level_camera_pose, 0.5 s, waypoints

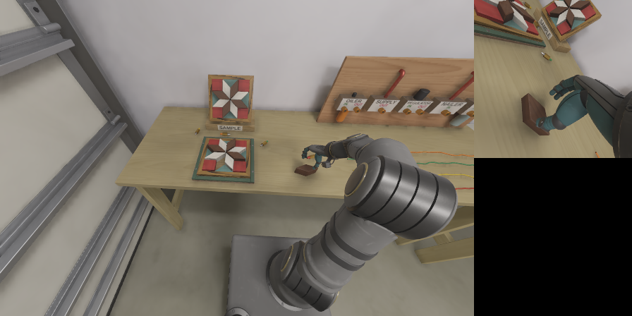R 310 527 426, 0 100 0, -37 0 93, 51, tips 13 8 104, 18 72 106, 4 72 106. Base. Camera 1459, 0 76 65, 100 0 0
R578632356500600500463500593051t500500500i500500500m500500500 B500500500

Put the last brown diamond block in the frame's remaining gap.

R578640356500600500462500593052t500499500m500499500
